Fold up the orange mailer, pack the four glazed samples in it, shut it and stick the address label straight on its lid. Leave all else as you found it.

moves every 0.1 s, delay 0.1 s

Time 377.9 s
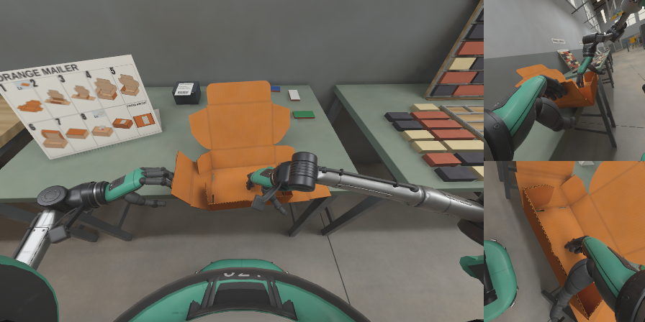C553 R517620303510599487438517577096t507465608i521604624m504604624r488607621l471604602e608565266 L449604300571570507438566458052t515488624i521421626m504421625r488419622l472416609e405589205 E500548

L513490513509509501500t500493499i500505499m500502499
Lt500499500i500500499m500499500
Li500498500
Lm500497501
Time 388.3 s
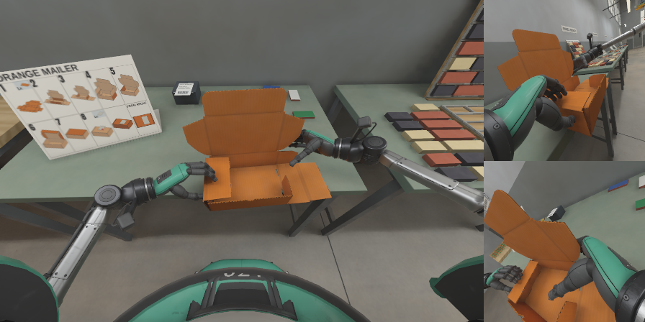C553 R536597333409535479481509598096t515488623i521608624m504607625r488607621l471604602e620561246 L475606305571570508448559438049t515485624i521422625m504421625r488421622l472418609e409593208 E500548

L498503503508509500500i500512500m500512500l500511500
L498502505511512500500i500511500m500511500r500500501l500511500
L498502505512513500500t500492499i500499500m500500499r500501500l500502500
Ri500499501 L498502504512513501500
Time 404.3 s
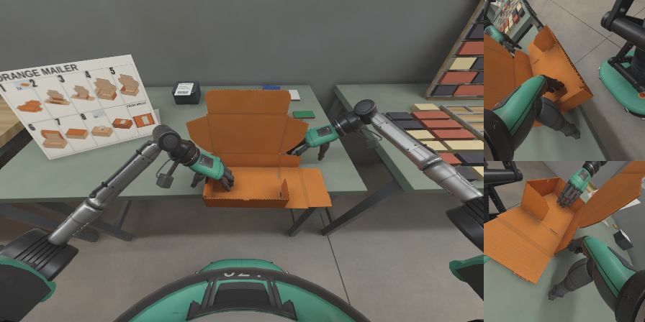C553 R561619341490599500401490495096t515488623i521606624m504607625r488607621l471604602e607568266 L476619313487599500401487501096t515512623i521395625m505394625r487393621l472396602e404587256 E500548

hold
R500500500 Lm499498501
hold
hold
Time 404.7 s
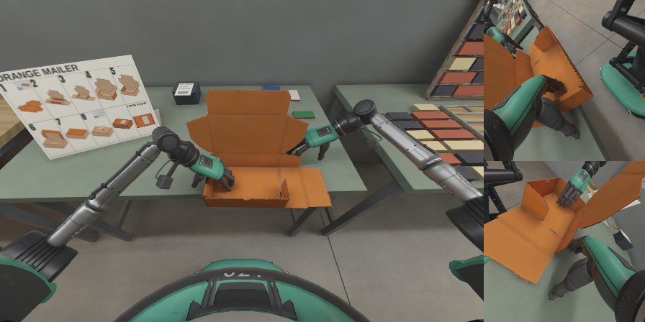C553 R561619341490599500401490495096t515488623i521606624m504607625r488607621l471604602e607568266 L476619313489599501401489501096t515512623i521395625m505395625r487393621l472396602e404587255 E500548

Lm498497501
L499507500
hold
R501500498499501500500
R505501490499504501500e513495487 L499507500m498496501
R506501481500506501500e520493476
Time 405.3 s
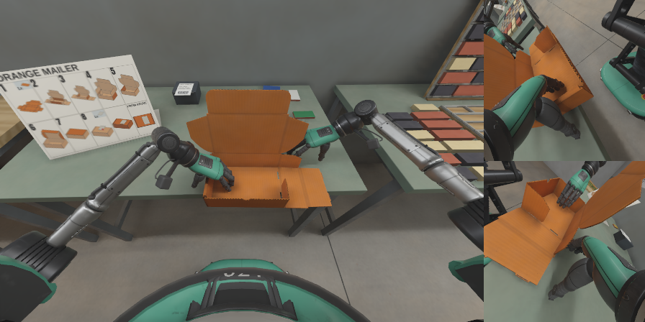C553 R561618340490599499401490496096t515488623i521606624m504607625r488607621l471604602e607568266 L476619313490599501401490501096t515512623i521395625m505395625r487393621l472396602e404587255 E500548

R502500475500505500500
R495499474500503500500 Lm498495501
R486500475
R480500477499500500500
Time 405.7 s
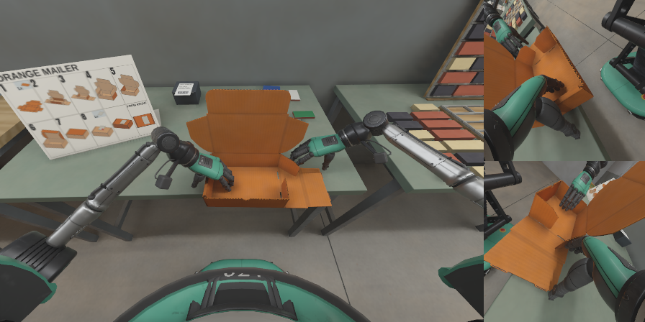C553 R560618330490599501401490503096t515488623i520605624m504607625r488607621l471604602e615565256 L476619313490599501401490501096t515512623i521395625m504395626r487393621l472396602e404587255 E500548

R477501478496499500500 Lm498494500
R477502480494499501500
R474505483495499501500 Lm497493500
R473507487496499500500m501501501
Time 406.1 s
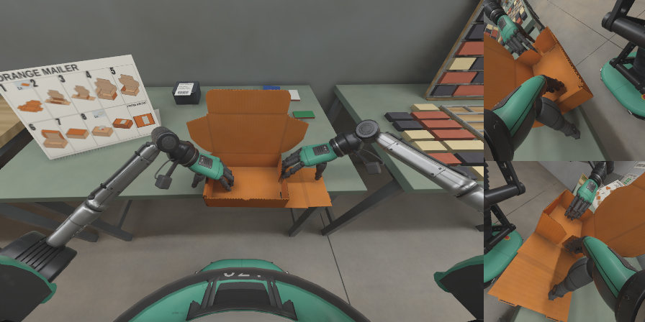C553 R550619320489599495401489503096t515488623i521605624m503606625r488607621l471604602e617565252 L476619313490599501401490501096t515512623i521395625m504395626r487393621l472396602e404587255 E500548

R474506494497499500500
R477503500498500500500
R481502505l500502499 Lm498492500
R486501509m500500499 Lm498492499
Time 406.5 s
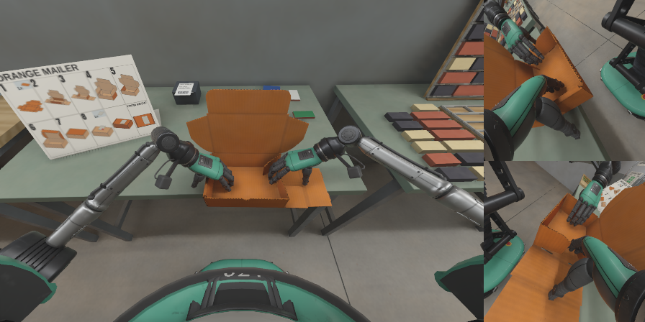C553 R540621318490599492401490503096t515488623i521606624m504607626r488607621l472603603e613569255 L476619313490599501401490501096t515512623i521395625m504395626r487393621l472396602e404587255 E500548

R489501511
R492500511
R496500507
hold
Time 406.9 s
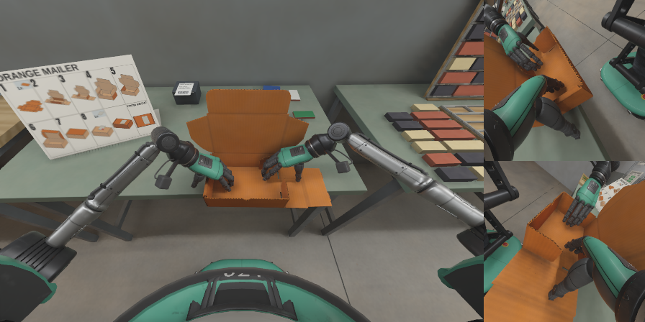C553 R535621321489599491401490503096t515488623i521606624m504607625r488607621l472605602e610571259 L476619313490599501401490501096t515512623i521395625m504394625r487393621l472396602e404587255 E500548

Lm497492499
hold
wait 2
R502501502
R502501503
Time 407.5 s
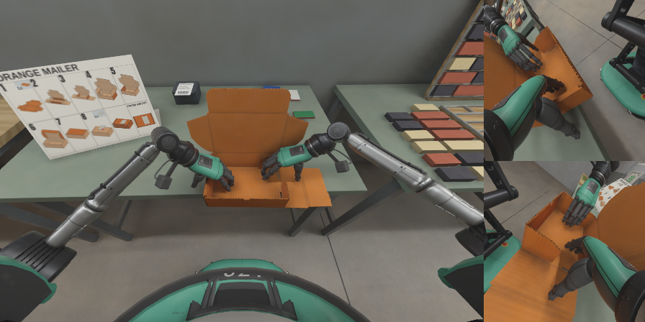C553 R535621322489599492401490503096t515488623i521606624m504607625r488607621l472605602e609571259 L476619313490599501401490501096t515512623i521395625m504394625r487393621l472396602e404587255 E500548

Rl499500500 Lm498493500
hold
hold
Lm499496501
R503496499502500500500l499500500
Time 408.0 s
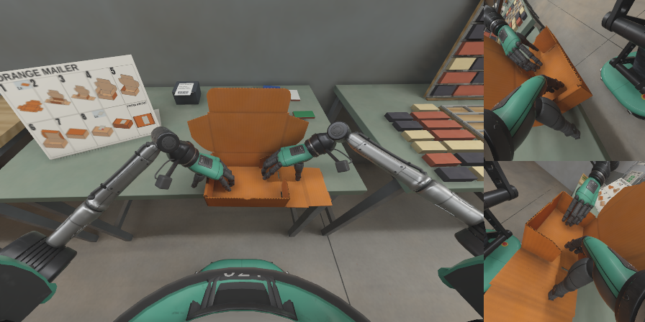C553 R536621322489599492401490503096t515488623i521606624m504607625r488607621l472605602e609571259 L476619313490599501401490501096t515512623i521395625m503391625r487393621l472396602e404587255 E500548

R507488494506500500500 Lm500497500
R509480491507501500500l500499501
R508474492505501500500 L500508499m500498500
R507470494
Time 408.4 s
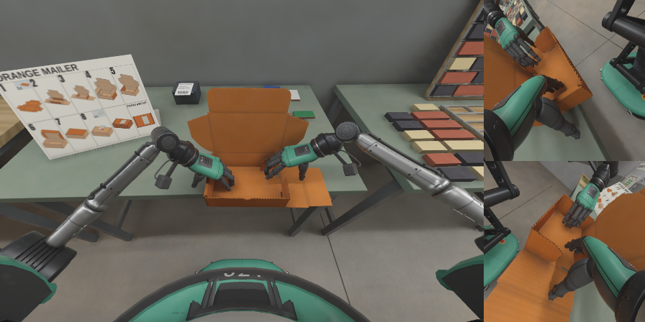C553 R538616320490599499401490503096t515488623i521606624m504607625r488607621l471604602e614568255 L476619313490599501401490501096t515512623i521395625m504391625r487393621l472396602e404587255 E500548

R508468496l500501500
R514472496e511481495 Lm500499501
R525480494
R535489492
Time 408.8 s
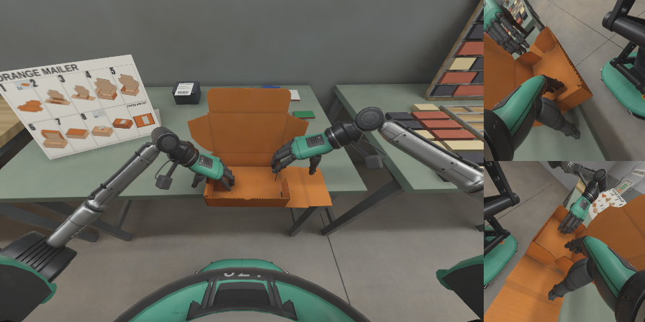C553 R542603318490599501401490503096t515488623i521606624m504607625r488607621l472604602e619561252 L476619313490599501401490501096t515512623i521395625m504392625r487393621l472396602e404587255 E500548

R542497491 Lm500500501
R547500491
R549501491 Lm500500501
R538500493
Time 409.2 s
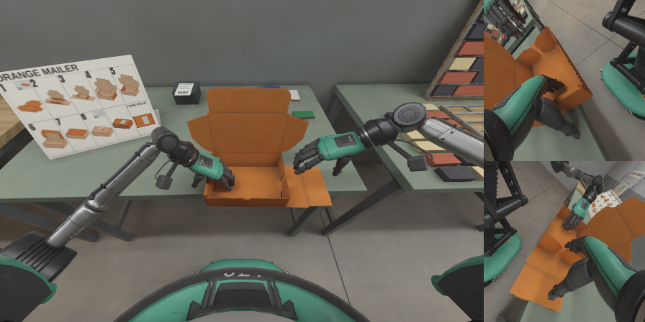C553 R559600313490599501401490503096t515488623i521606624m504607625r488607621l472604602e625549242 L476619313490599501401490501096t515512623i521395625m504392625r487393621l472396602e404587255 E500548

R519500497 Lm500500501
hold
Lm501501502
hold
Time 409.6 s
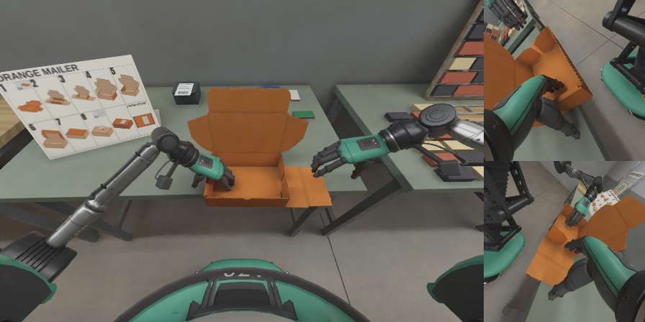C553 R569600311490599501401490503096t515488623i521606624m504607625r488607621l472604602e627541238 L476619313490599501401490501096t515512623i521395625m504392625r487393621l472396602e404587255 E500548

hold
Lm500502501
R499500499
hold
hold
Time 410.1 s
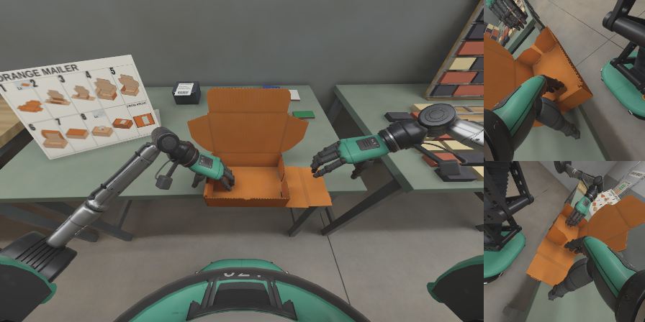C553 R569600311490599501401490503096t515488623i521606624m504607625r488607621l472604602e627541238 L476619313490599501400490501096t515512623i521395625m504393625r487393621l472396602e404587255 E500548

R500501501 Lm501502502
hold
hold
Lm501503502
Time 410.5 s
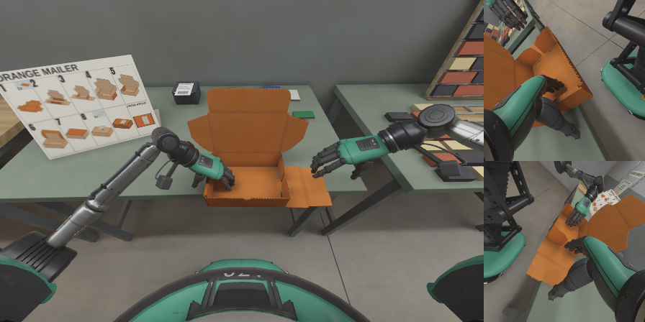C553 R569601311490599501401490503096t515488623i521606624m504607625r488607621l472604602e627541238 L476619313490599501400490501096t515512623i521395625m504393625r487393621l472396602e404587255 E500548

Re499508499
Re498514498
Re497518498
Re496521497
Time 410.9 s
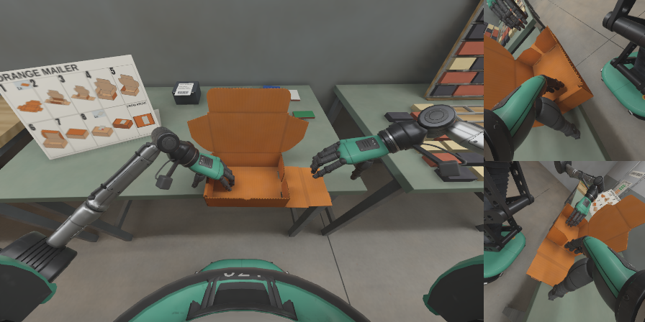C553 R569601311490599500401490503096t515488623i521606624m504607625r488607621l472604602e627544237 L476619313490600501400490500096t515512623i521395625m504393625r487393621l472396602e404587255 E500548

Re494526497
Re492530497 Lm500503501
Re489534497
Re486536498 Lm500504501
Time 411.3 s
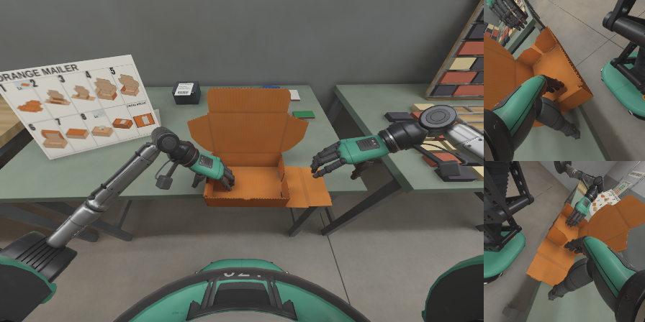C553 R569600311490599501401490503096t515488623i521606624m504607625r488607621l472604602e625555236 L476619313490600501400490500096t515512623i521395625m504393625r487393621l472396602e404587255 E500548

R500499501e483536500
R504504496497506503500e483534490
R510511488493517508500e487525472 Lm501504502
R515516482490524511500e489518458 L498508499
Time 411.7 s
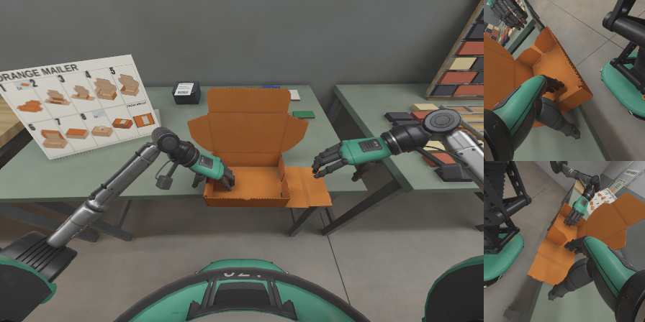C553 R570602309486599499401486510096t515488623i521606624m504607625r488607621l472604602e618570233 L476619313490600501400490501096t515512623i521395625m504393625r487393621l472396602e404587255 E500548

R516517481490526511500e486515456
R515517482490527511500
R515517482489527511500
R515517481489526511500
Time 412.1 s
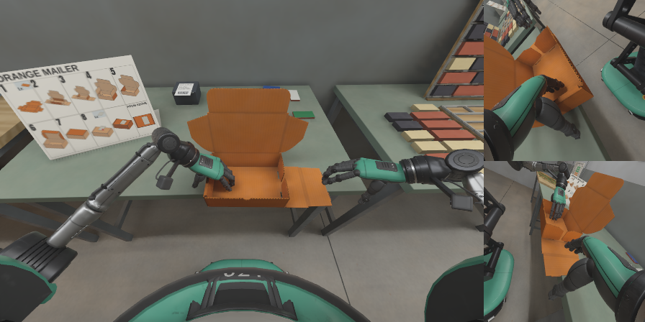C553 R576609301467594494417474550096t515488623i521606624m504607625r488607621l472604602e611578215 L476619313490600501400490501096t515512623i521395625m504393625r487393621l472396602e404587255 E500548

R515518481489525511500
R514518481489525512500
R514519481489526512500
R513522482489525512500
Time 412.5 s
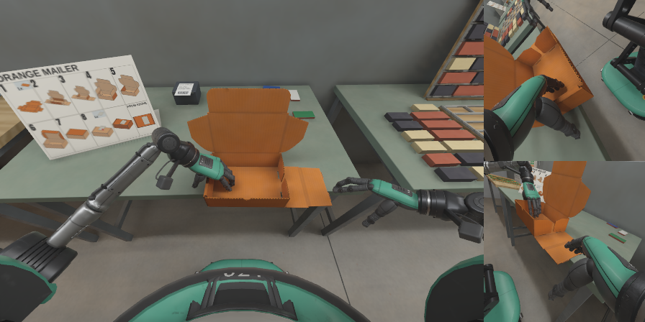C553 R582616292449586496448473581096t515488623i521606624m504607625r488607621l472604602e601582199 L476619313490600501400490501096t515512623i521395625m504393625r487393621l472396602e404588255 E500548

R511526484488523513500
R506528488488519513500
R500528494489514511500 Lm501504503
R492524499493508507500
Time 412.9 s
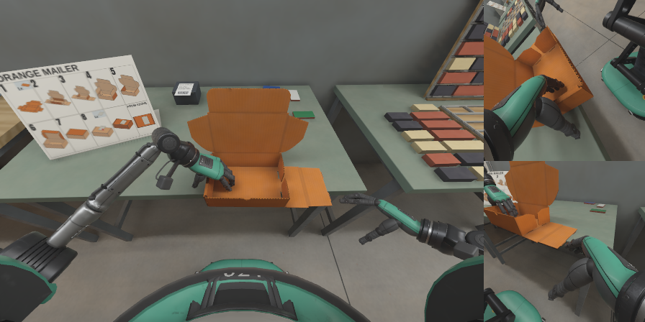C553 R585627286433574501481481596096t515488623i521606624m504607625r488607621l472604602e590584189 L476619313490600501400490500096t515512623i521395625m504393625r487393621l472396602e404588255 E500548

R486519502497504503500
R483515504499501501500 L497509499m501504502
R484512504
R486506504500500500500
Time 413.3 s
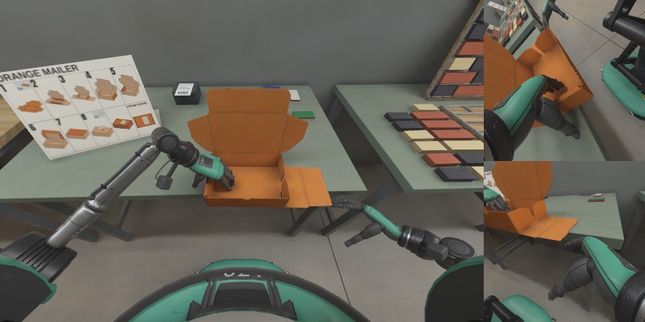C553 R579635287429571502487485598096t515488623i521606624m504607625r488607621l472604602e586586189 L476619313491600502400491501096t515512623i521395625m504393626r487393621l472396602e404587255 E500548

R488500503 L498508499
R491494502 Lm500504501
R495488501
R497481502503496500500
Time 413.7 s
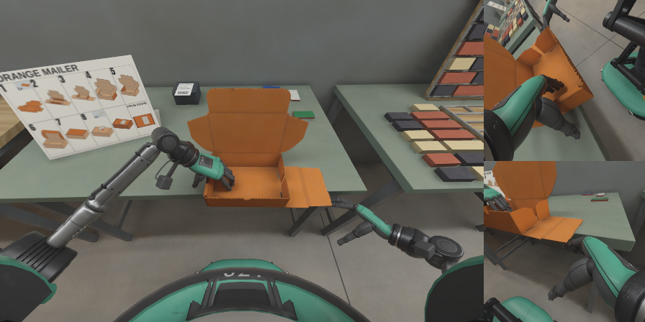C553 R574634287429571502488485598096t515488623i521606624m504607625r488607621l472604602e584587188 L476619313490600501400490501096t515512623i521395625m504393626r487393621l472396602e404587255 E500548

R498475503507492500500e509497501
R499472505513488499500
R499474506518482499500
R499481506516484500500 L497508499
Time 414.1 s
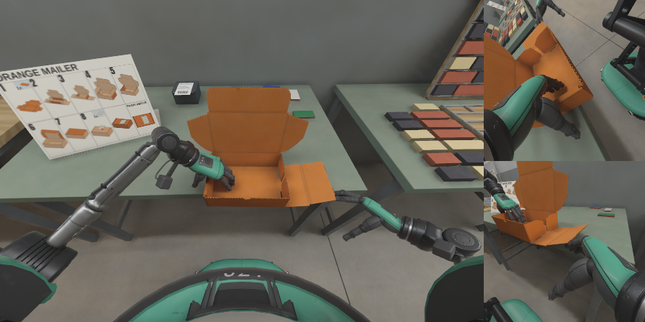C553 R574623289430571502474472592096t515488623i521606624m504607625r488607621l472604602e587585189 L476619313490600501400490501096t515512623i521395625m504394625r487393621l472396602e404587255 E500548

hold
R500498501
Ri501501500
hold
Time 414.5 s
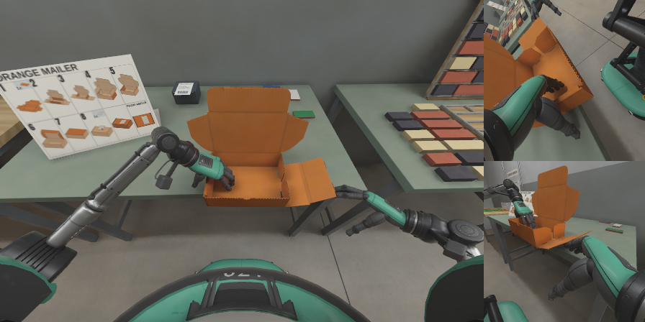C553 R574620290429571502465462586096t515488623i521605624m504607625r488607621l472604602e589587193 L476619313490600501400490501096t515512623i521395625m504393625r487393621l472396602e404587255 E500548

Lm501505502
R498498502502498500500t500503501i500497501m500496500r500496500l500498501
R494492509507492500500t500508501i500492501m500490500r500491500l500494504
R489485516513487500500t500511501i500488500m500487500r500488500l500492504
R487481520516485499500t500512500m500487500r500488500
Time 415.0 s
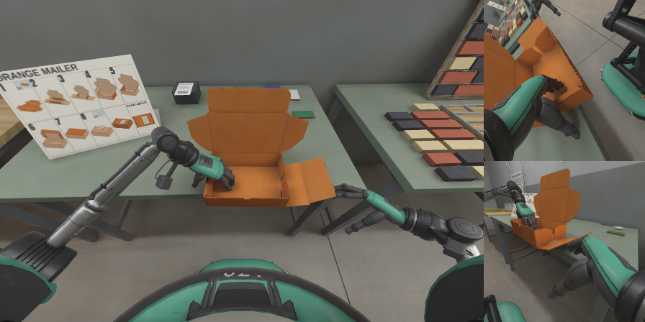C553 R573618291429571501460459582095t515491624i521600626m504602625r488602622l472602603e590588196 L476619313490600501400490501096t515512623i521395625m504393625r487393621l472396602e404587255 E500548

R486481520517484499500t500511500i501496498m500487500r500488500l501495502
R483481519516484500500t500512500i501495499m500488500r500488500l501493503
R481480519516484500500t500514500i500490500m500488500r500488500l500488503
R478480519516484500500t500512500i500488500m500488500r500488500l500484502
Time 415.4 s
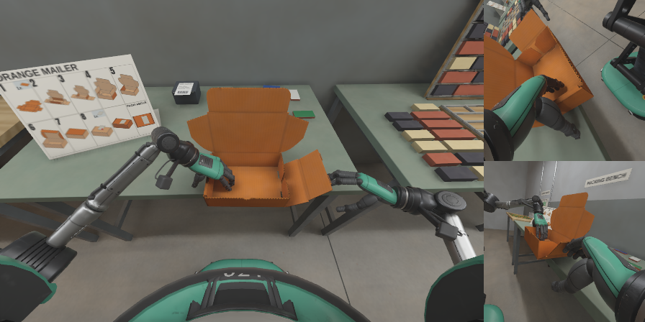C553 R567610299429571502443442559066t515506624i521588625m504585625r488586621l473594607e593591208 L476619313490600501400490501096t515512623i521395625m504393625r487393621l472396602e404587255 E500548

R476480518515485499500t500511500i500488500m500488500r500488500l500487500
R474482517514486499500t500509500i500488500m500489500r500488500l500490500
R473483515514487500500t500509500i500490500m500496500r500495500l500489500
R472486513513488500500t500508500i500495500m500496500r500495500l500495500
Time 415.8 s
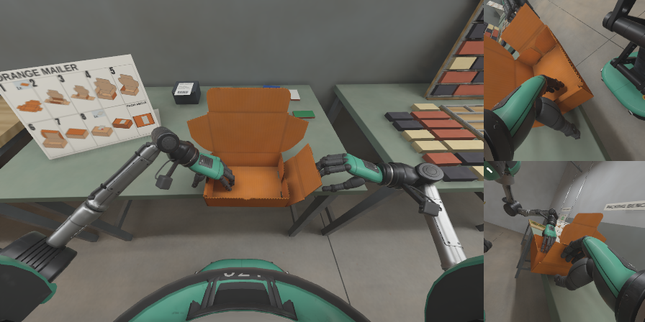C553 R557602307429571502433432530035t515521624i521572625m504570625r488571622l473576609e595594222 L476619313490600501400490501096t515512623i521395625m504393625r487393621l472396602e404587255 E500548

R471488511511489500500t500503500i500497500l500496500
R473491508509491500500m500500501l500498500
R476495506506494500500t500506498i500495499m500499500 Lm500506502
R479502504503497500500t501511497i500493498m500498499
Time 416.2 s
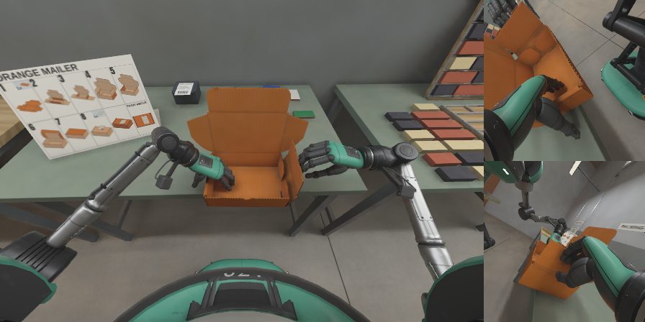C553 R545597312429571502429429506024t515527625i521566625m504565625r488566622l473569609e593595233 L476619313490600501400490501096t515512623i521395625m504393625r487393621l472396602e404587255 E500548

R481508503502499501500t501511497
R486513501501499503500t500496501i500503501m500501501
R491515501500500505500
R495516501500500506500m499503502
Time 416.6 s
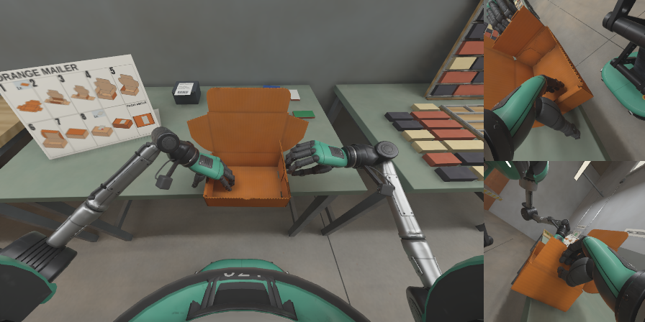C553 R537599313428569502431428501011t516536622i521560624m504563624r488566622l473568609e589597235 L476619313490600501400490501096t515512623i521395625m504393625r487393621l472396602e404587255 E500548

R498515501500500505500i500503501
R499514501i500501500
R499513501499500499500i500499500
R499512501499500494500m501497499
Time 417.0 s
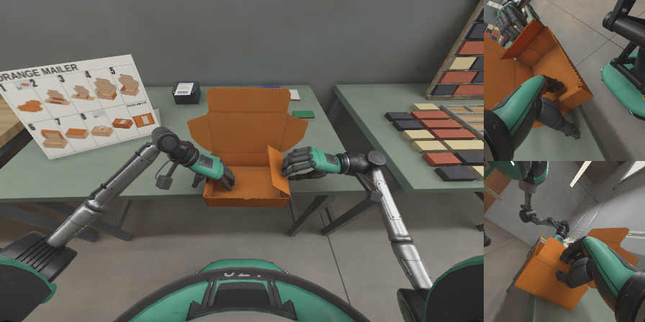C553 R536604313423564502436423501024t515528624i521567626m503568626r488566622l473568609e586599234 L476619313490600501400490501096t515512623i521395625m504394625r487393621l472396602e404587255 E500548

R498511501499501488500i500499500m501495499 Lm501506503
R496509501499501482500m501493498
R494508501499500478500i500497499m500492498 Lm501506502
R493508502500500477500i500497499m500492498
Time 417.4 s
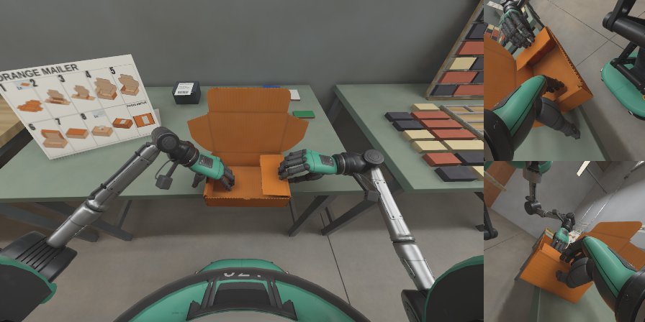C553 R535608313433574502426433502025t515528624i521567626m504569626r488566622l473568609e589597234 L476619313490600501400490501096t515512623i521395625m504393626r487393621l472396602e404587255 E500548

R493510503499501476500
R494513503499501475500 Lm502506502
R495515503499501476500t500503500m500499500r500495500l500495500
R496517503499501479500t500508498i500496499
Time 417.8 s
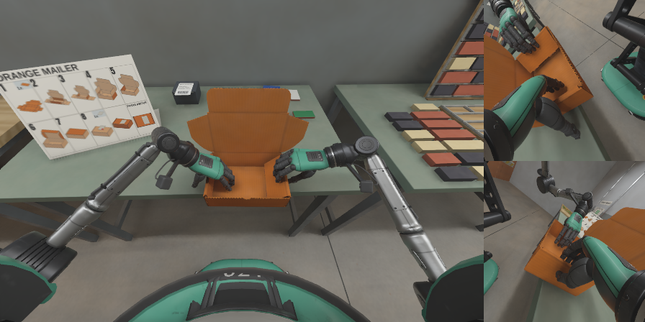C553 R534612313462592501408462502023t515527624i521566625m504565625r488566622l473568609e594594239 L476619313490600502400490500096t515512623i521395625m504393625r487393621l472396602e404587255 E500548

R498517502499500482500t501511498i500495499r500497500
R500511501500500489500i500497499
Rt501507499m500498500r500498499l500499500
R500504500t500505499
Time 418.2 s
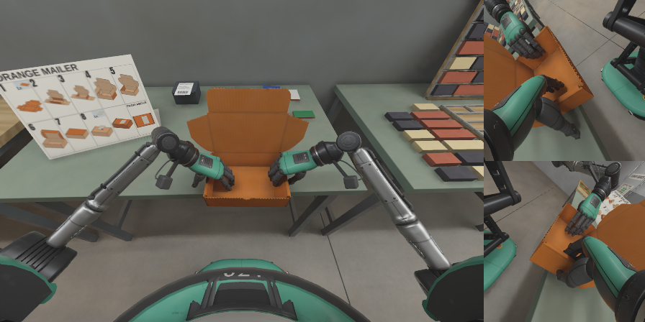C553 R533617314485599500401485502019t515530624i521564625m504565625r488564622l473563609e596591243 L476619313490600502400490500096t515512623i521395625m504394625r487393621l472396602e404587255 E500548

Rt500503499i500499500m500499499r500498499
R501503501t500505499i500498500m500499499
R503501501t502517495i499492498m500496498r500498499
R505498500500500500500t503528489i499485495m500493497r500496499
R504498500t504530487i499484494m500491497 Lm501506502
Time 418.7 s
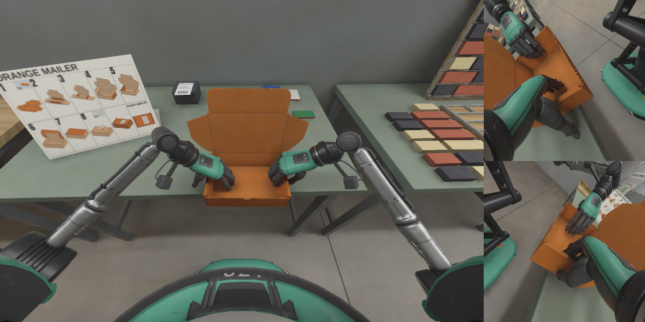C553 R534617314486599501401486502018t515531624i521564625m504565625r487564621l473563609e596591243 L476619313490600502400490500096t515512623i521395625m504393625r487393621l472396602e404587255 E500548

Rt504529487i499482494m501490497r501494498l500498500
Ri499482494m501490497l500497499
Ri499482494m501490497l500497499 Lm500506501
Rt503528487i500483494l500497499
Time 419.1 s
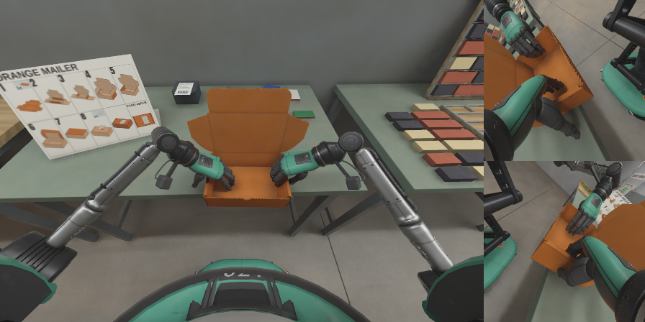C553 R535617313486599501401486501011t515535623i520561624m504562624r488562621l473562609e597591242 L476619313490600501400490500096t515512623i521395625m505393625r487393621l472396602e404587255 E500548

hold
hold
Rt503526488i499486495m500493498r500499500l501498500 Lm500505502
hold
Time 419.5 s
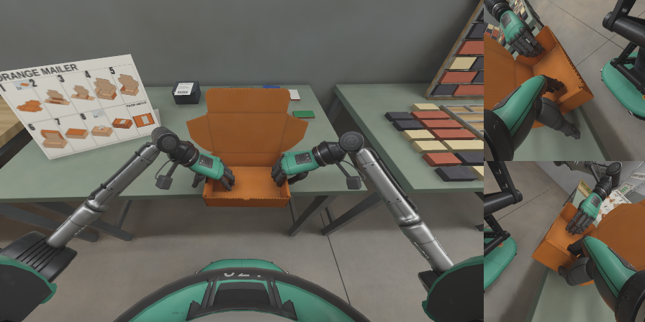C553 R535617313486599501401486501004t516539622i521557624m505558624r488559620l473560609e597591242 L476619313490600501400490501096t515512623i521395625m504394625r487393621l472396602e404587255 E500548

hold
Rt503528487i499484494m500492497r500498500l500497499
Lm500504503
hold
Rr500497499
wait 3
Lm500503502
hold
R499498501 Lm500503501
R499497501
hold
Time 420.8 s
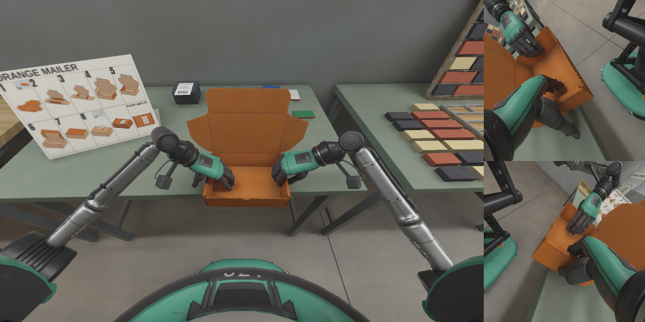C553 R535617314486599501401486501004t515538623i521556625m504557625r488558621l473559609e597591243 L476619313490600501400490501096t515512623i521395625m504394626r487393621l472396602e404587255 E500548

hold
Lm500502502
R500500501t502523490i499489495m500494497l501498500
R500502501t501518493i500491497m500496498
R499504501t501514495i500493498m500497499r500498499
R499505501t500512496i500494498m500498499r500499500 Lm500502501
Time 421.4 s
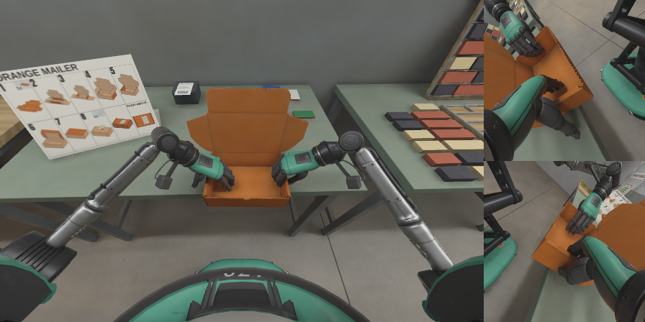C553 R535617314486599501401486501004t515538623i520557625m504557625r488558621l473559609e597591243 L476619313490600501400490501096t515512623i521395625m504394625r487393621l472396602e404587255 E500548

R500506501t500511496i500496498
R500506501t500510497i500496499
R500506501t500508498i500497499m500499500l500499500
hold
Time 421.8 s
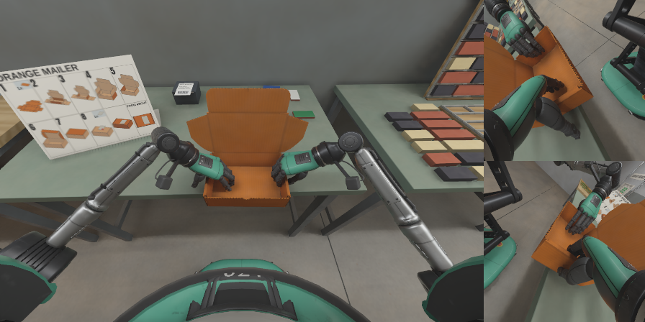C553 R535617314485599501401485501005t515537623i521557625m504557624r488558621l473559609e597591243 L476619313490599502400490501096t515512623i521395625m503394625r487393621l472396602e404587255 E500548

R500506501t499507498
Ri500497499 Lm501502502
hold
hold
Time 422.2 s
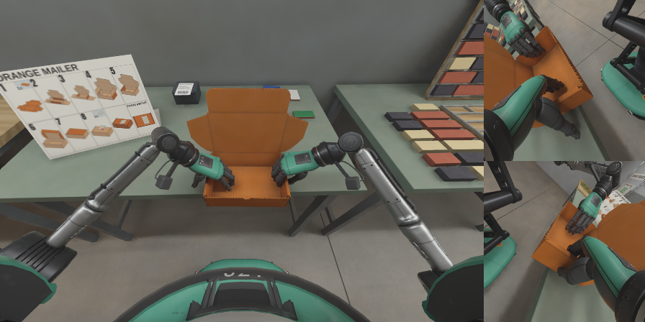C553 R535618314486599502401485501006t515537624i521557625m504558625r488558621l473559609e597591243 L476619313490599502400490501096t515512623i521395625m503394625r487393621l472396602e404587255 E500548

R500500501t500510497i499496499m500498499r500498499l500498499
R500499501t501520492i499490497m501495498r500497499
Rt503530486i499485494m501492497r501496498l501497499
Rm501492496r501496498
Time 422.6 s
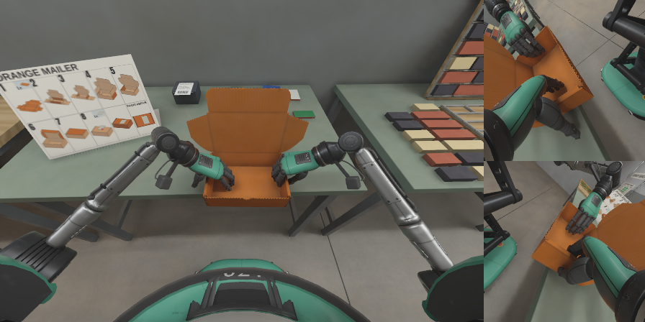C553 R535617314486599501401486501005t515537623i521556625m504557625r487558621l473559609e597591243 L476619313490600501400490501096t515512623i521395625m504394625r487393621l472396602e404587255 E500548

Rt503530485i499484493m500492496r501496498
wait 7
R499501500
hold
hold
R500502500t502523490i498488495m500494497l500498500
R500505500t501519493i498491496m500495498r500497499
R499506501t501515495i499492497m500496499r500498499
R500507501t500513496i500494498m501497499
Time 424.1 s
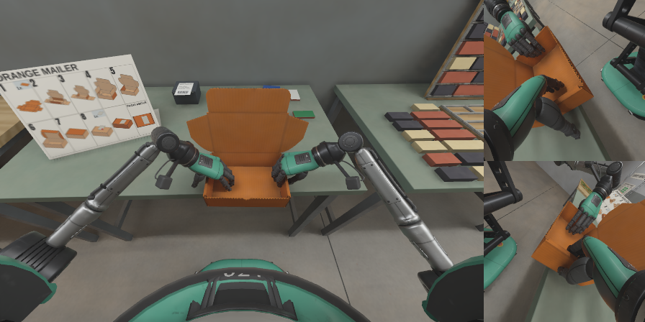C553 R535618314486599501401486501004t515538623i521556625m504557625r488558620l473559609e597591243 L476619313490600501400490501096t515512623i521395625m504394625r487393621l472396602e404587255 E500548

R500508501t500511496i500495498
Rt500510497i499495499m500498499r500499499
R500508501t500509497i499496499
R500508501
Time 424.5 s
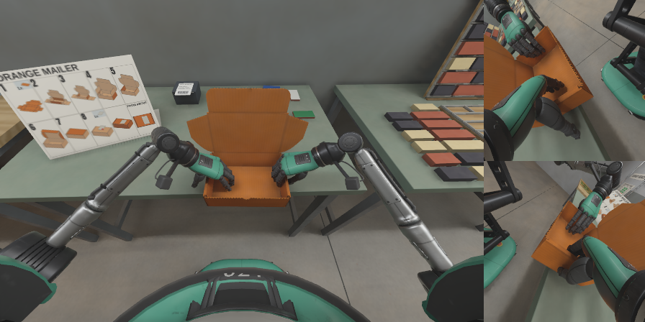C553 R535618314486599502401486501005t515537624i521557625m504557625r488558620l473559609e597591243 L476619313490600502400490500096t515512623i521395625m504394625r487393621l472396602e404587255 E500548

R500508501t500508498r500501500
Lm501502501
R500507500i500497499
Rr500503501
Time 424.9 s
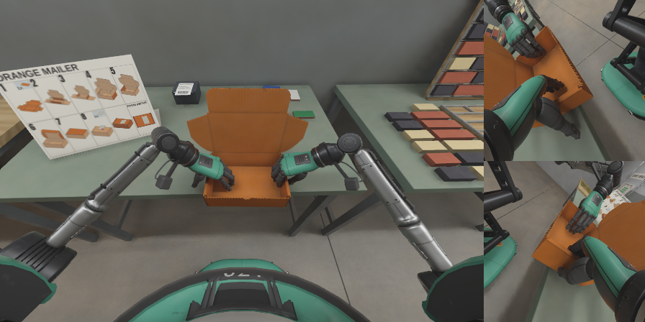C553 R535619314486599502401486501005t515537624i521557625m504557625r488559620l473559609e597591243 L476619313490600502400490500096t515512623i521395625m504394625r487393621l472396602e404587255 E500548

hold
hold
R500499501t502516494i500492497m501496498
Rt503527488i499486494m501493497r500498500l500497499 Lm501502502
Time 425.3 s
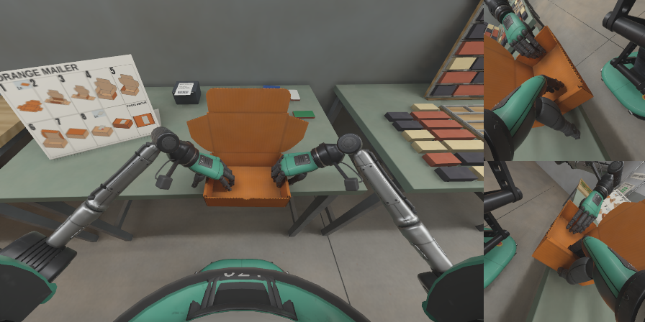C553 R535619314486599501401486501005t514537624i521557625m504557625r488562621l473559609e597591242 L476619313490599501400490500096t515512623i521395625m504393625r487393621l472396602e404587255 E500548

Rt504531485i499484493m501492496
R500499500r500497499
hold
Rm500492496r500498500
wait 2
Rr500498499
